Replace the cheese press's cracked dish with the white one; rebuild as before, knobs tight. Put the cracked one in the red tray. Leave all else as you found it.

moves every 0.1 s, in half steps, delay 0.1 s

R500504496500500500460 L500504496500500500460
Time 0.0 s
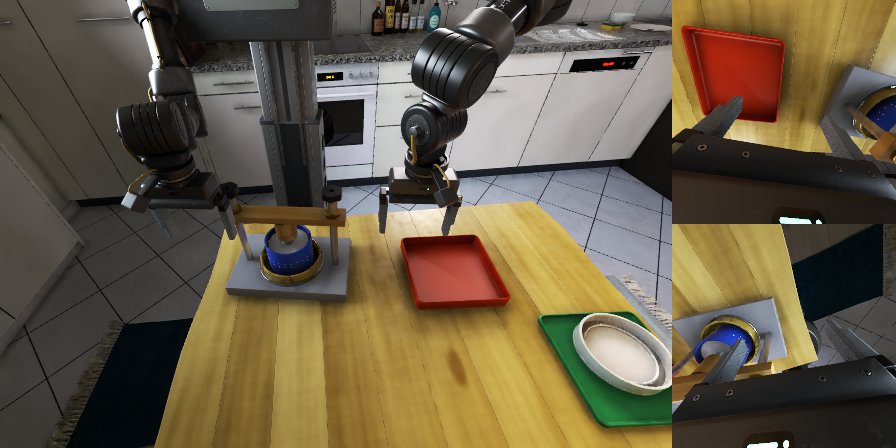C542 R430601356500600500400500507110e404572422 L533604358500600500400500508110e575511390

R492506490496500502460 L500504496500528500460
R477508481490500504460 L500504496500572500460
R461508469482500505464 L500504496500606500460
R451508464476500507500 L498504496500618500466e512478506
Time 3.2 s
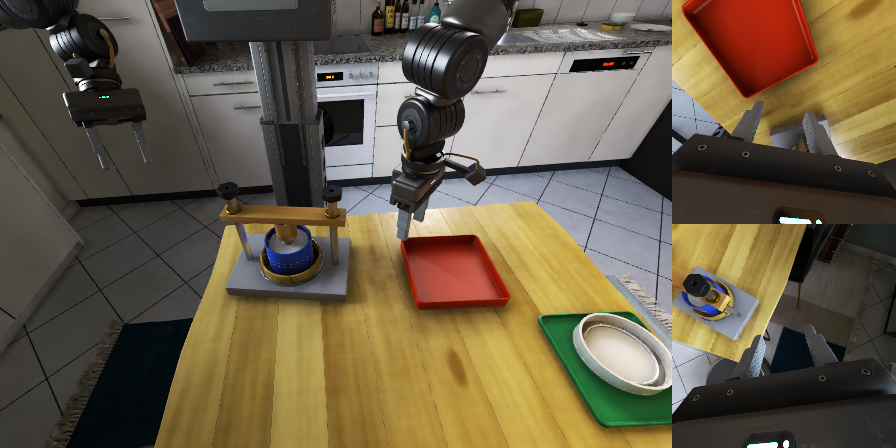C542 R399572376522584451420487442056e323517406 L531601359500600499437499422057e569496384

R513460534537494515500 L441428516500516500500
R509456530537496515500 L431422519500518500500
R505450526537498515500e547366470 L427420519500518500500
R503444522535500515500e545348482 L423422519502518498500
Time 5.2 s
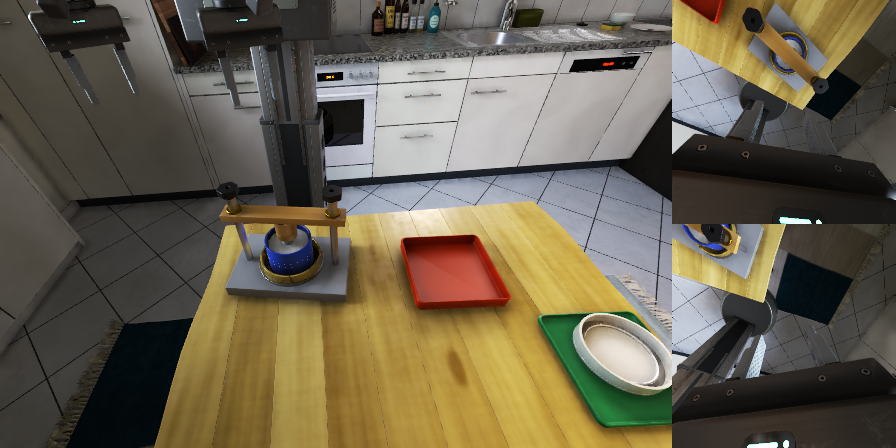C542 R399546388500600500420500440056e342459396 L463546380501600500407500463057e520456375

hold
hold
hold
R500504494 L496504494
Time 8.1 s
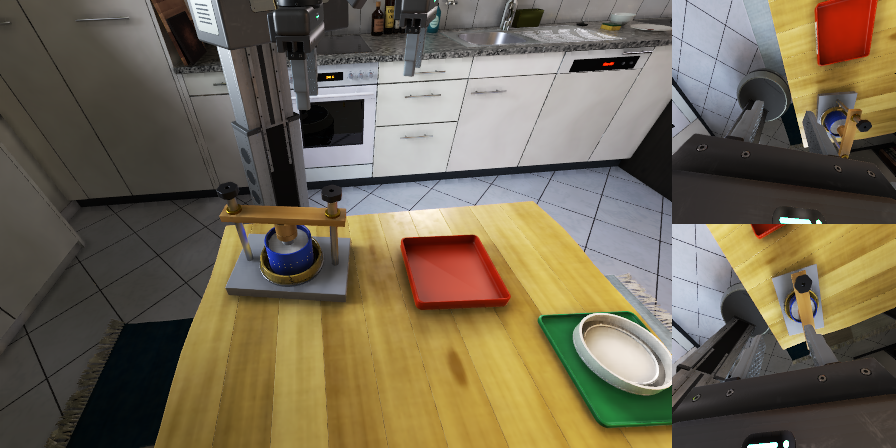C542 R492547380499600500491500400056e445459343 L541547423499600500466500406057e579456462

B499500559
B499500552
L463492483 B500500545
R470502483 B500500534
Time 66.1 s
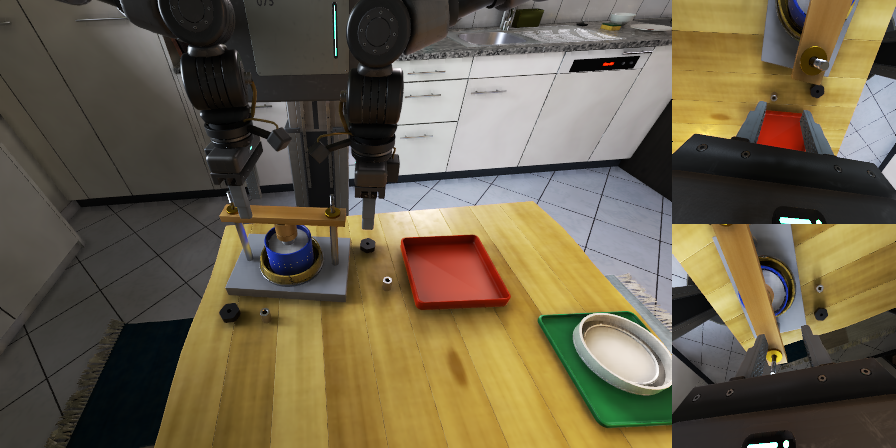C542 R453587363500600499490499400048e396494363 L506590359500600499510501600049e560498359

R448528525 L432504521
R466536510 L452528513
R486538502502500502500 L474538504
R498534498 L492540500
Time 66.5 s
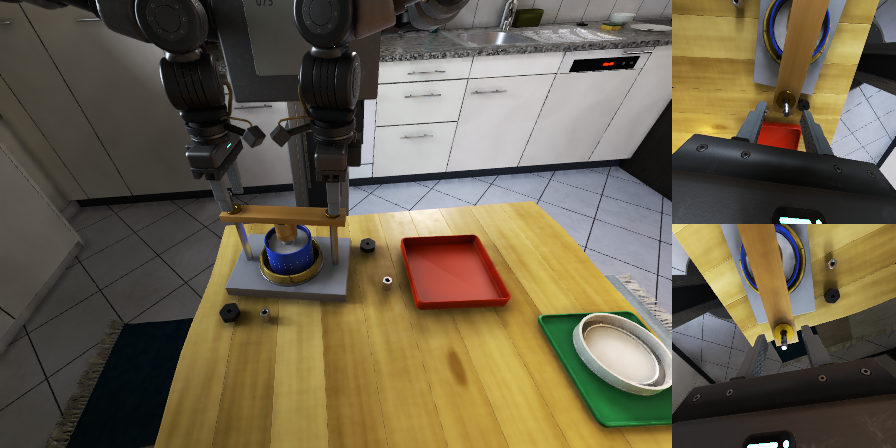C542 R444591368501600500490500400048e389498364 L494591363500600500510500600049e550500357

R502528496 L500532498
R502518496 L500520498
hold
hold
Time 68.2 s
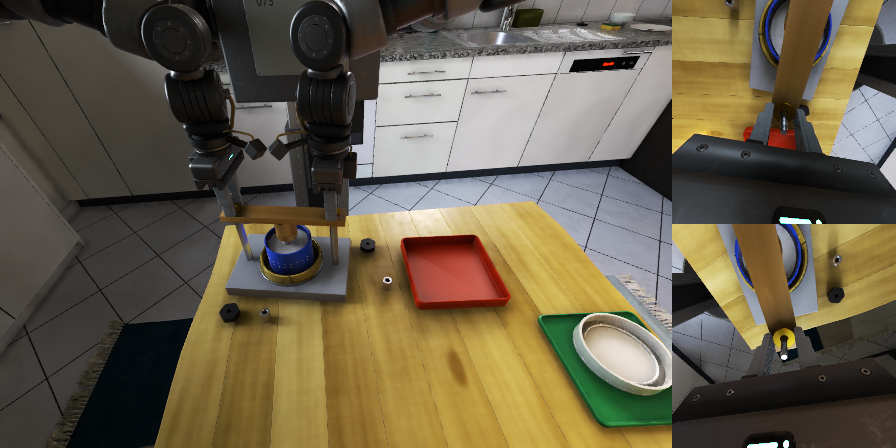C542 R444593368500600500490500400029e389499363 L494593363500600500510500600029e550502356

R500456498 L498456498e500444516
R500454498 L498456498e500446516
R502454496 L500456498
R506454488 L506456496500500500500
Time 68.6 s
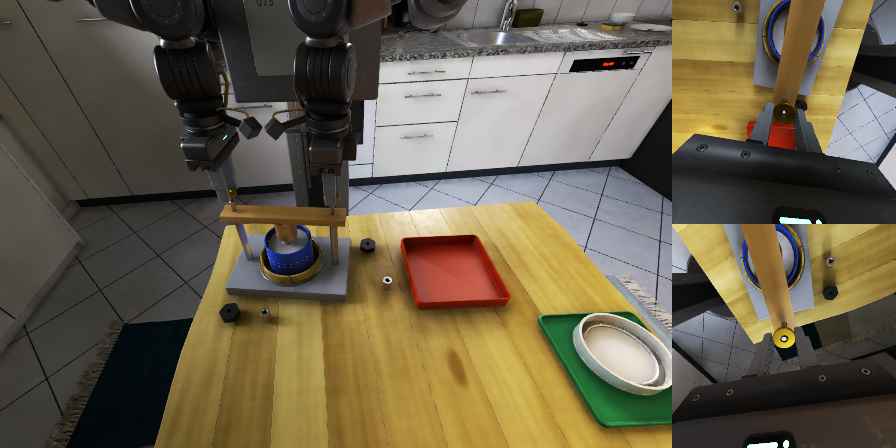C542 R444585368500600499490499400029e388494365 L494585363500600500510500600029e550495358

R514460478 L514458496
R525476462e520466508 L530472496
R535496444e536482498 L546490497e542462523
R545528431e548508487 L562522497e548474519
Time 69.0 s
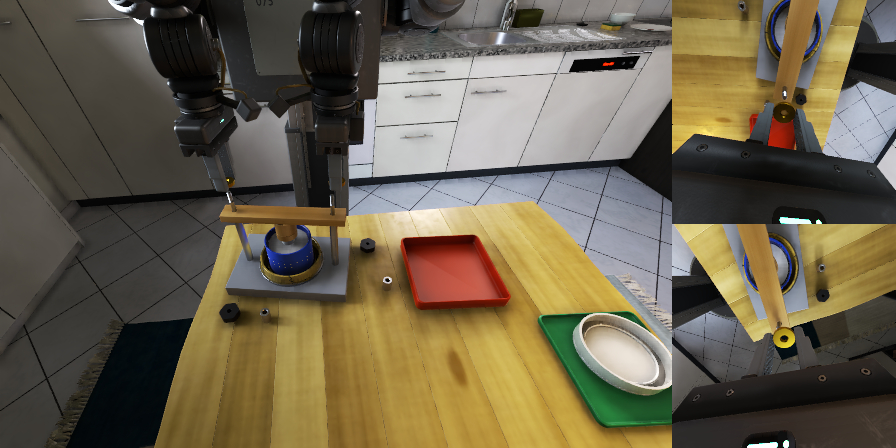C542 R448578362500600500490500400029e392488367 L499578364500600500510500600029e556489361

R553556425e558530477 L570548499e554498511
R551578427e560546475 L566574503e552532499
R549590429e558556475 L562590503
R545598435e556560479 L554602505
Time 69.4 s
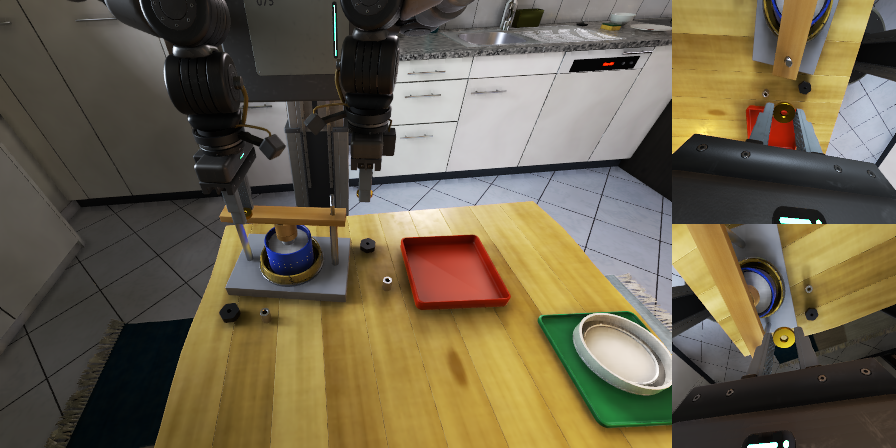C542 R456588350500600500490500400029e401494362 L511587364500600500510500600029e564491362

R541600441e554562483 L546604505e536582490
R537604447e552564487 L538608507
R537608448e552566491 L534610506
R535612452 L530612504
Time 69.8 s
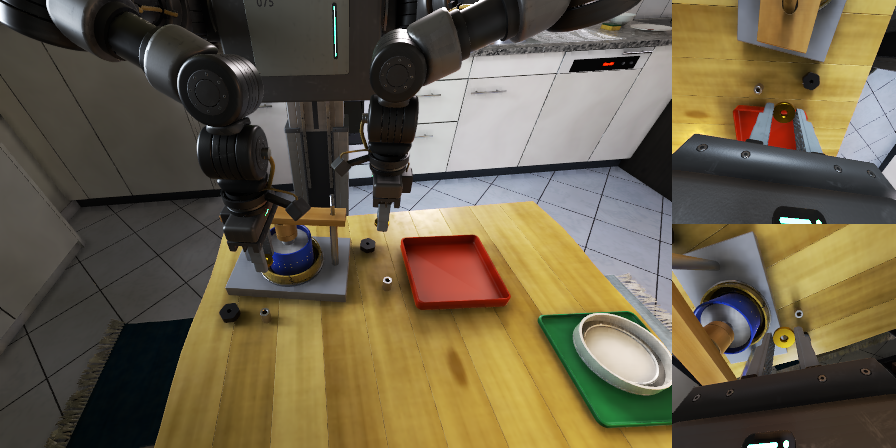C542 R465609338500600500490500400029e416513358 L520610366500600500510500600029e573513359

R533612456 L528610504
R527610462 L522604504
R522606468500500500500 L516598504
R514586476 L510578502
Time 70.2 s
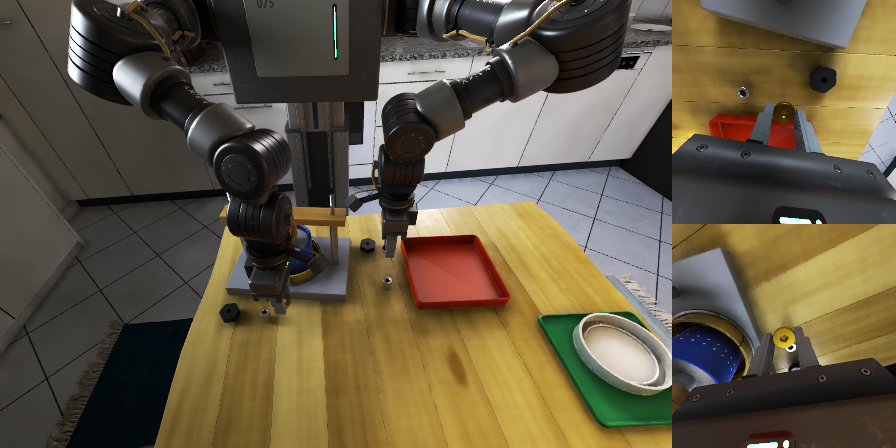C542 R470630331500600500490500400029e428530359 L525631367500600500510500600029e576530360

R508566484 L506556500e498532504
R504546492 L502538498
R502536496500500500515 L500528498500500500515
L498518498
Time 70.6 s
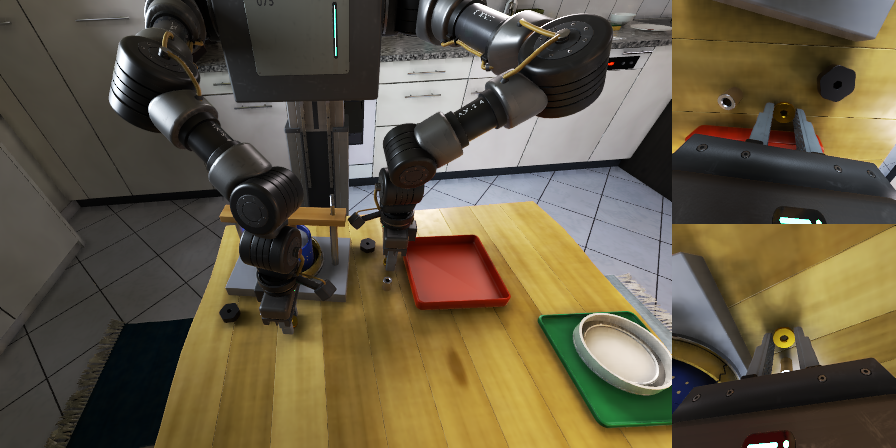C542 R471639330500600500490500400029e432537360 L526639368500600500510500600029e576535360

hold
hold
R500508496 L500504496
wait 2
R500494496 L500486496
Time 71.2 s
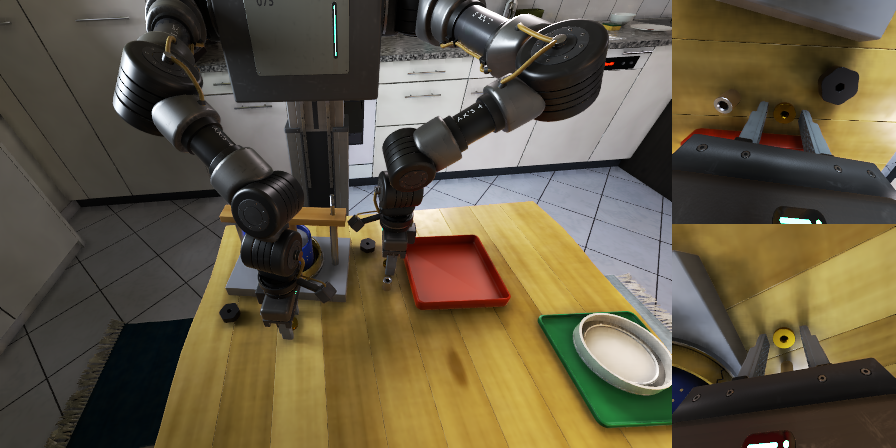C542 R471640330500600500490500400044e432538360 L526640368500600500510500600044e576537361

R498482496 L500464496
R490464494 L496432492
R480456498 L494410490500500498514
R460450499e436430485 L486394484e496400494
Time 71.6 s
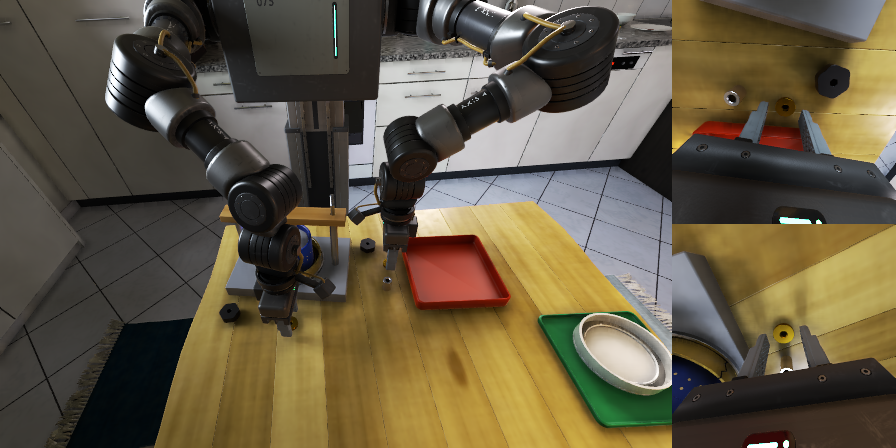C542 R470635330500600500490500400044e428533359 L525630367499600500510500600044e577528360

R442452499 L478392484e486394496
R426456499 L464394482
R422462499 L450398483
R418470499 L436408485
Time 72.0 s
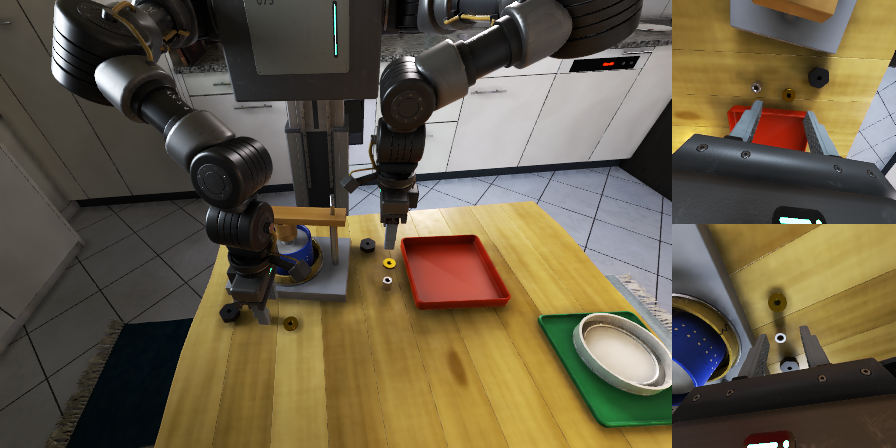C542 R460626330500600500490500400044e418524357 L522611365500600499510501600058e574513359

R416474497 L426414489
R414478497 L414424491e422422501
R414482497 L404438495
R410486497 L394452499
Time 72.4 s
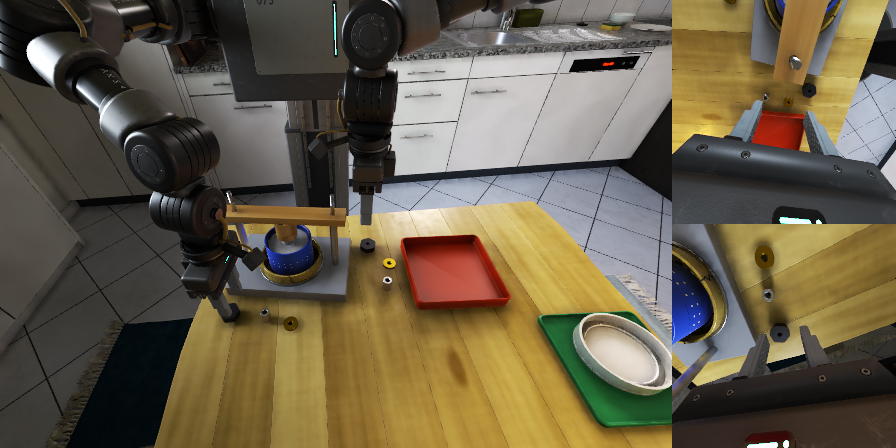C542 R442619331500600500490500400044e398517359 L505591363500600499510501600058e558497359

R410488495e418464521 L388466502
R412492495e424466523 L388486506
R414494493 L396504507
R420496493 L416524507
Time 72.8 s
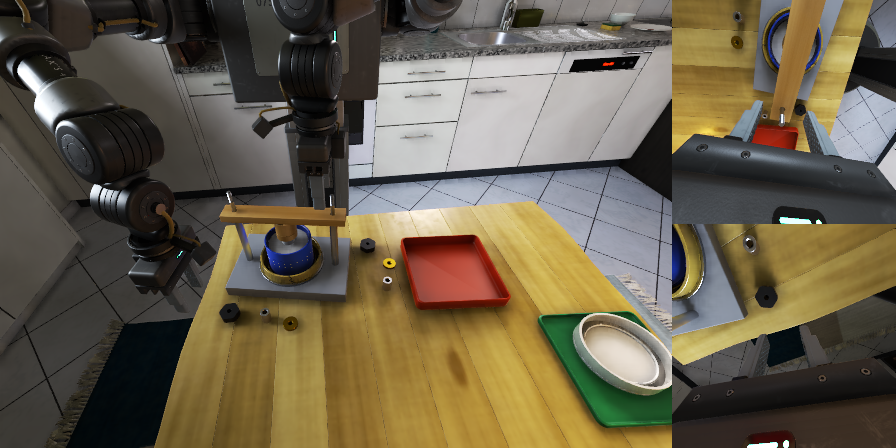C542 R426616331500600500490500400044e388514361 L487585364501600500510500600058e542494358

R432500493 L442536503
R450502493e442496523 L470538502
R468504494e454498519 L490528498
R486504496e470494514 L500518498
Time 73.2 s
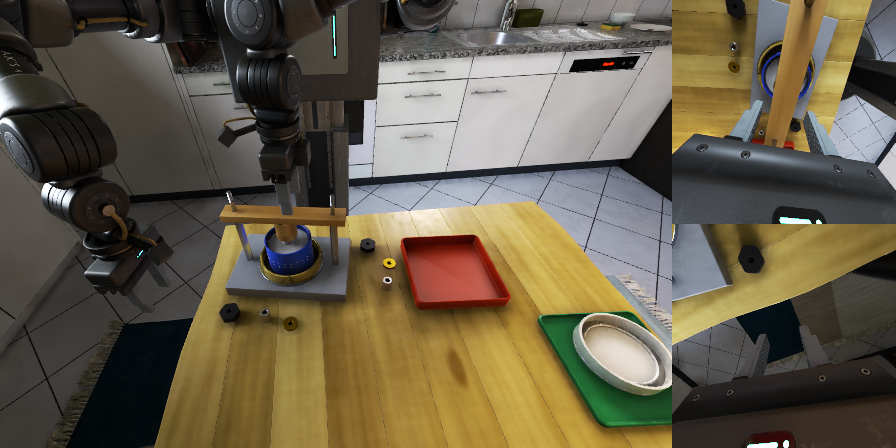C542 R412615330500600500490500400044e378514364 L474590365501600500510500600058e529499358

R496504496e480490510
hold
hold
hold
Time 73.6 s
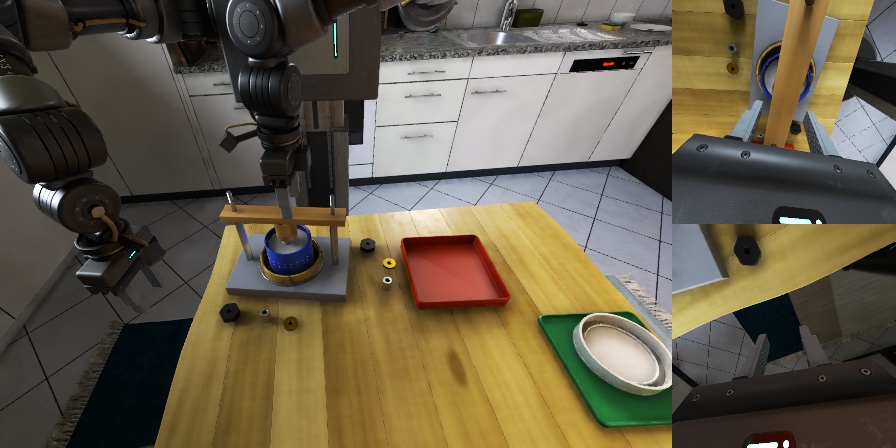C542 R410615330500600500490500400044e376515365 L474592365500600500510500600058e529500358

L500512496
L500522496
L500530496
L498532496
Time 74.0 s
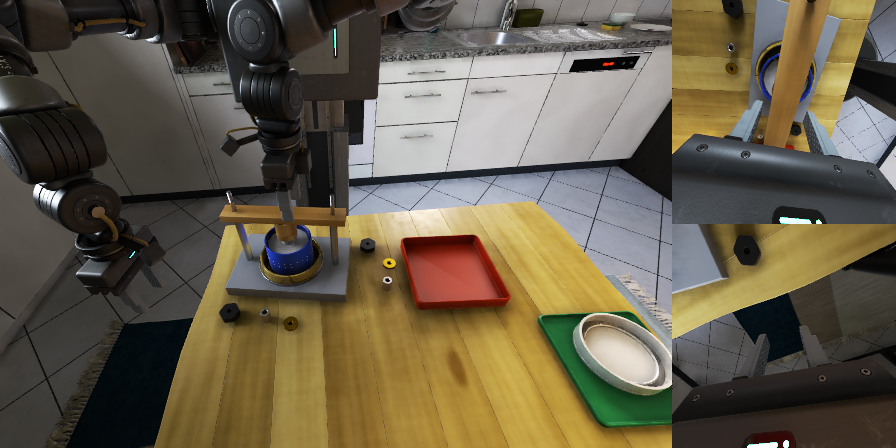C542 R410615330500600500490500400044e376515365 L474594365500600500510500600058e529501357

L498530496
L498524496
L500516496
L500508498
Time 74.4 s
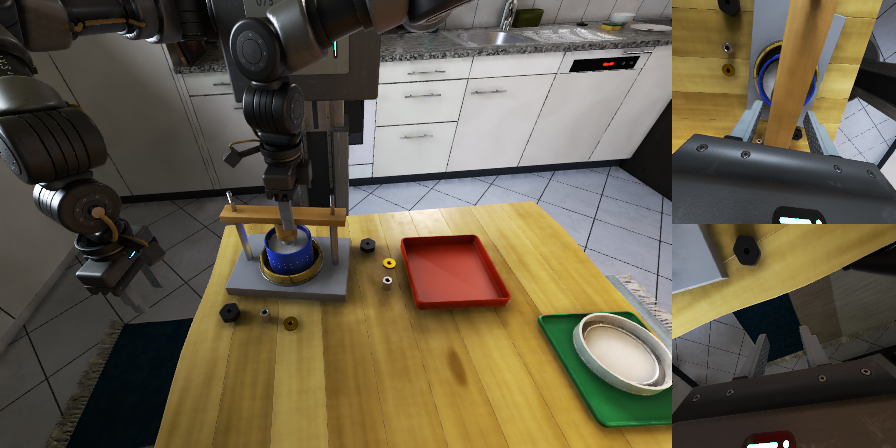C542 R410615330500600500490500400044e376515365 L474599365500600500510500600058e528506357

hold
L500504498500498500467
hold
hold
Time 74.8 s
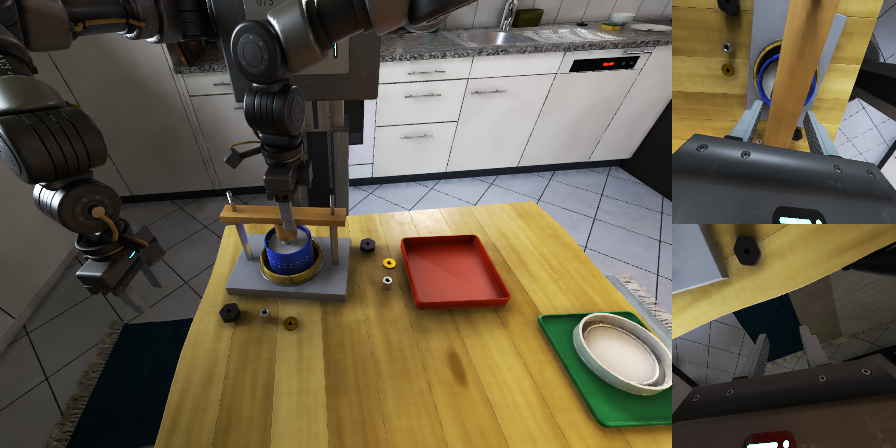C542 R410615330500600500490500400044e376515365 L474600365500600499509500600050e528506356

hold
hold
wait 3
L498490496
L498478496e498464508
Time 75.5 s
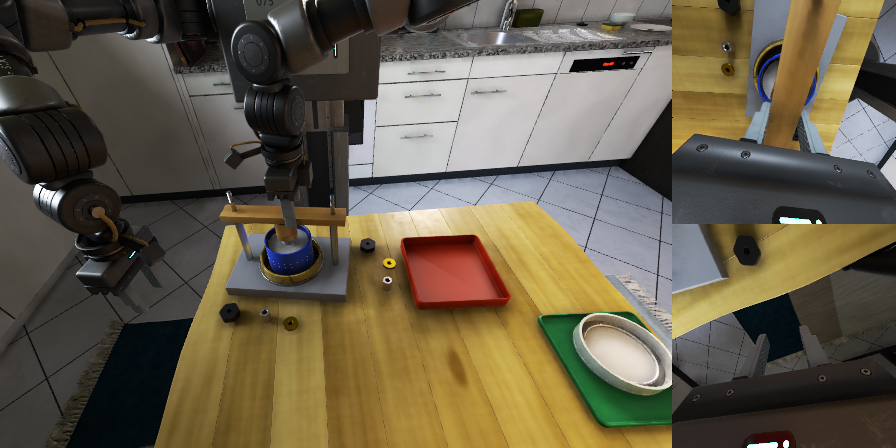C542 R410615330500600500490500400044e376515365 L474600365500600499509500600038e528506356

L498468496
L500468498
L500466498
L500466496
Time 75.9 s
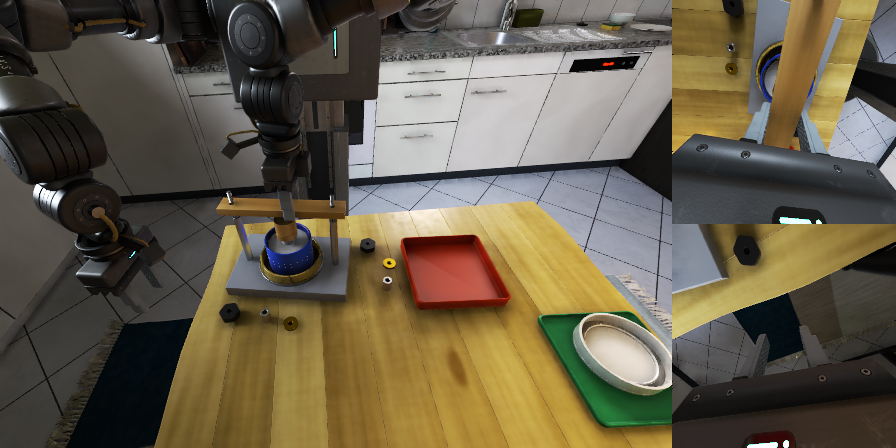C542 R410615330500600500490500400044e376515365 L474594365500600499509501600038e529501357

L498464496
L498466498
L498466498
L500468496
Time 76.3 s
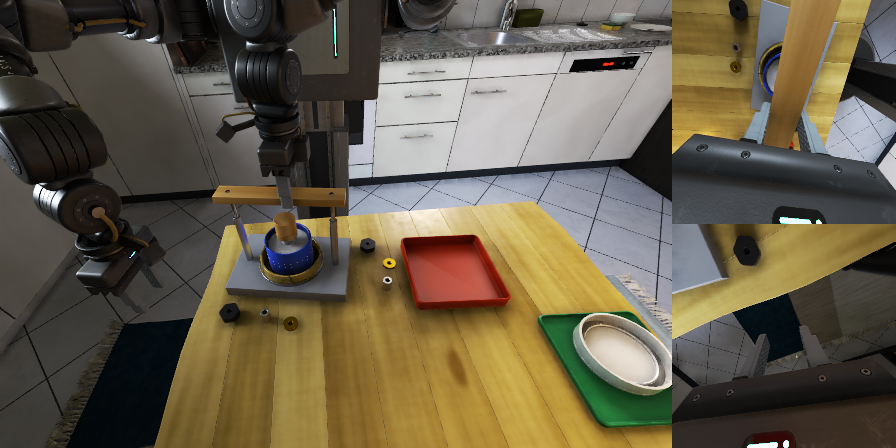C542 R410615330500600500490500400044e376515365 L474587365500600499509501600038e530496359

L504464492
R502502496500500500540 L510464484
R514492500500504500540 L526470468
R530478504500506500540 L541484453
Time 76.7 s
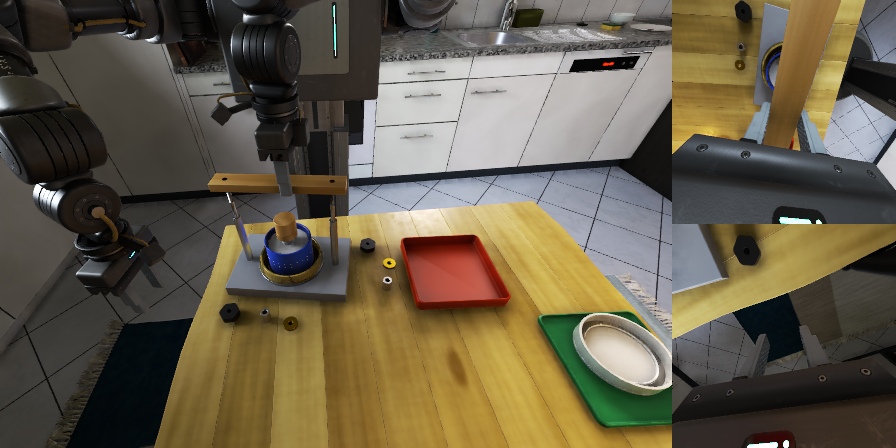C542 R410615330500600500490500400044e376515365 L475579364500600499509501600038e532491360

R554460513500510500540 L559510439e556490501
R572448521502514500539 L571534431e562504497
R588442531502518500500 L573556429e560520493
R592444535502518500500 L569566433
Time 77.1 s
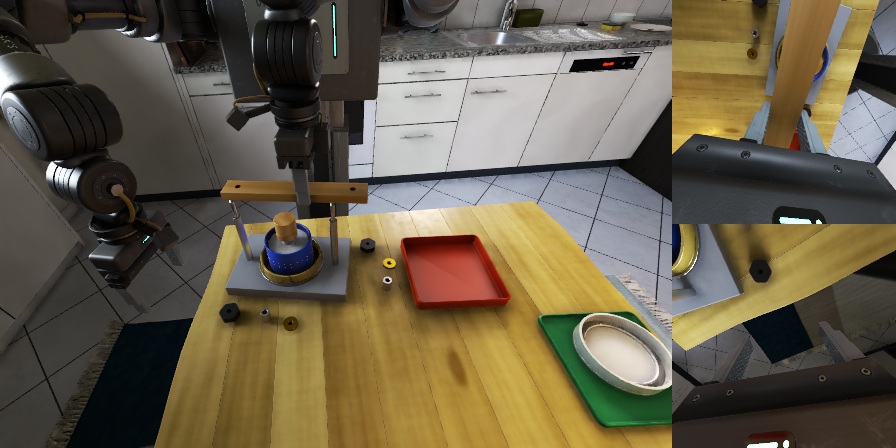C542 R419608333500600500484500401100e379511364 L485580354500600500509500600038e542491359

R595450541500518500500 L565578439
R593456545500518500500e548458495 L561582445
R595464551502518500500e554458495 L559588449500502500500
R595472555502518500500 L557590451
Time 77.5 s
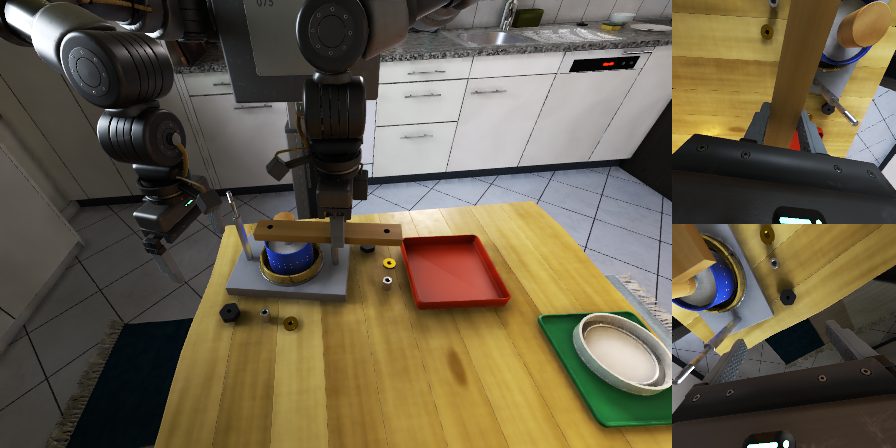C542 R438597341500600499472499404110e388504363 L498594342500600500509500600038e551501357

R597486561502518500500 L555594455
R595498565502518500500 L551598457
R587518567502518500500 L549602461e528552498
R575534563500518500500 L544602465e520554500
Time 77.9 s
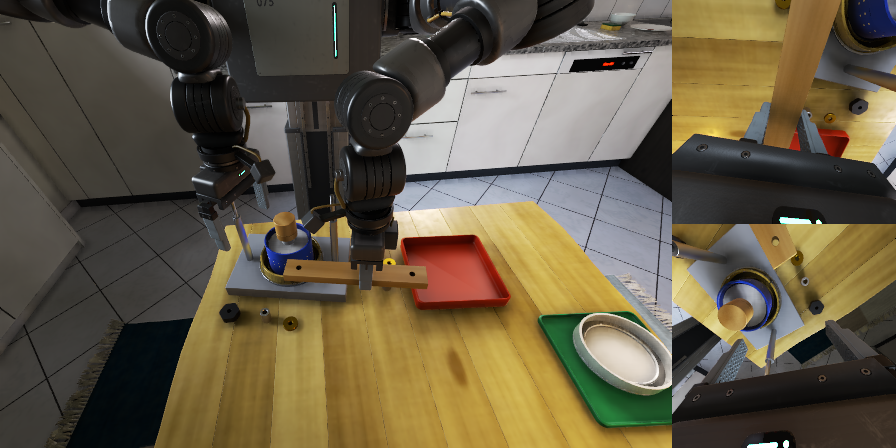C542 R456593354500600500460500408110e401502360 L509611334500600500510500599038e556514355

R555550551500516498500 L538600469e516550500
R538554537502512498500 L532596472
R518550518 L520580480
R506534504500504500500 L510558488
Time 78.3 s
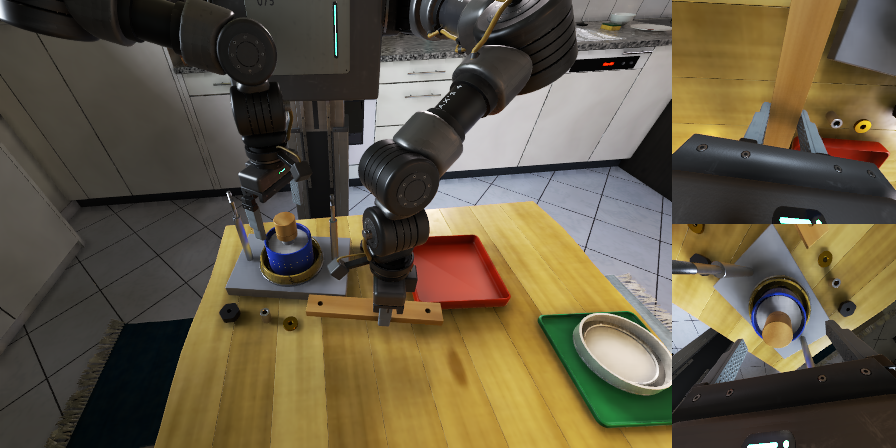C542 R469601365500600500450500413110e414510358 L518633328500600500510500599038e556529355

L502540494
R500508498500500500500 L500530496500500500517
L498518496
hold
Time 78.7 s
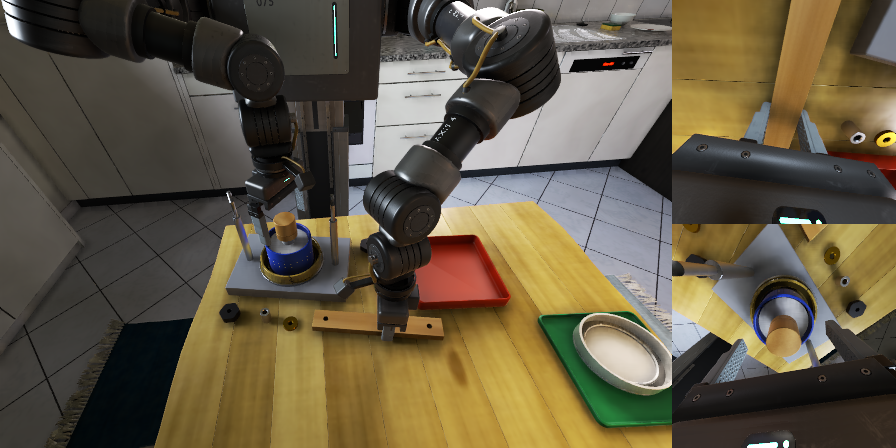C542 R469604366500600500449500414110e414512358 L519639327500600500510500600038e555533355

hold
hold
hold
R500520498
R498538498
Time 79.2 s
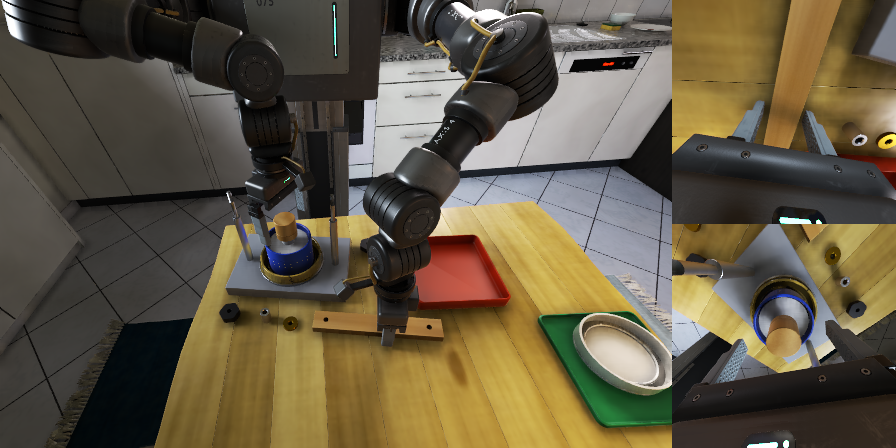C542 R469604366500600500449500414110e414512358 L519640327500600500510500600054e555534355

R498556498
R500562498
R502560498e512528498
R502548498
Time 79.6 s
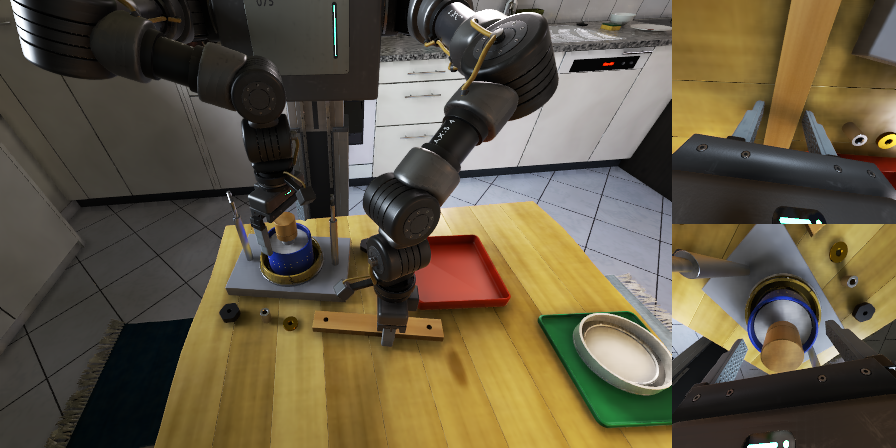C542 R468615366500600500449500414110e415520357 L519640327500600500510500600054e555534355

R500530496
hold
hold
R502502498500500500478
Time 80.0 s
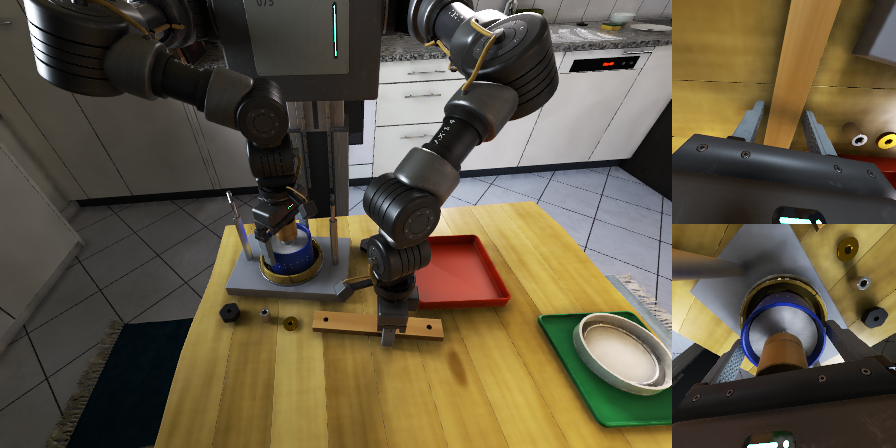C542 R468619366500600500449500414110e416523357 L519640327500600500510500600054e555534355

hold
hold
R500504496
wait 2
R500488496 L500488498
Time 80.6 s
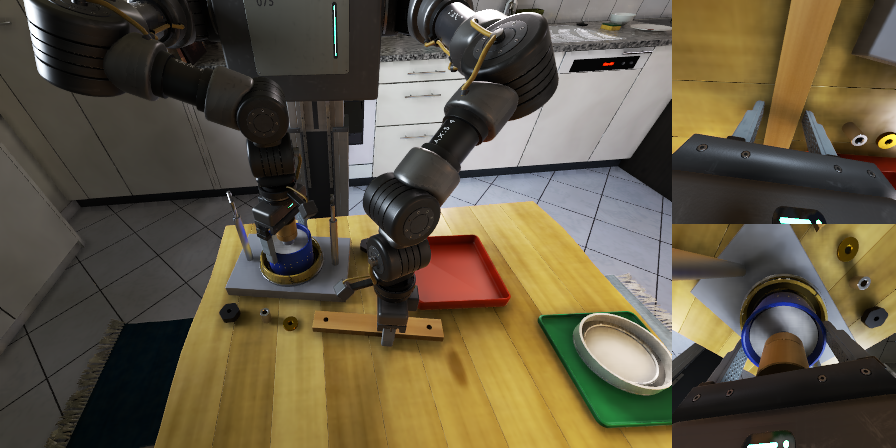C542 R469619366500600500449500414100e416523357 L519640327500600500510500599054e555534355

R500472496 L500466500
R500454494 L500436512
R500446492 L500418530500500500472e548418505
R492448474 L497410552e554412511
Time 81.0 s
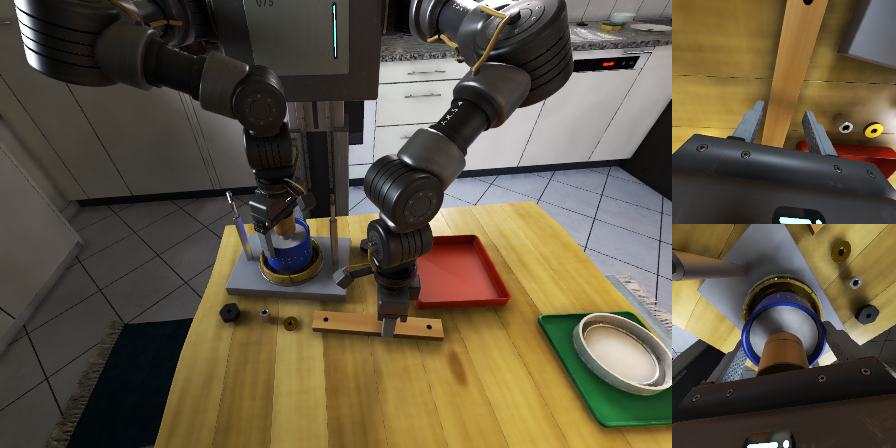C542 R468612365500600500449500414100e414517357 L519629330500600500510500599055e560525355

R485456452 L495414568e548416513
R473472424 L491426582e540428515
R467482402 L483428584
R461500391 L477440594
